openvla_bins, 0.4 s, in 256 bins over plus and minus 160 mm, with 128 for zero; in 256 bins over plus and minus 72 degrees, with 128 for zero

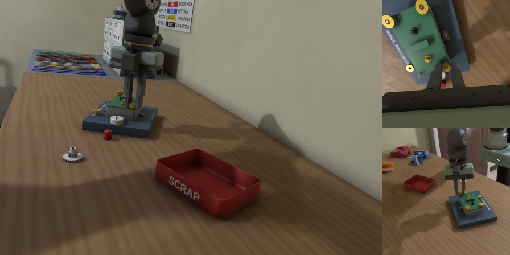R -136 -61 700, -15 94 32, 96 22 -20, 17. Camera 256, 14 -94 -32

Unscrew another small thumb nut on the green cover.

128 128 128 139 57 103 0
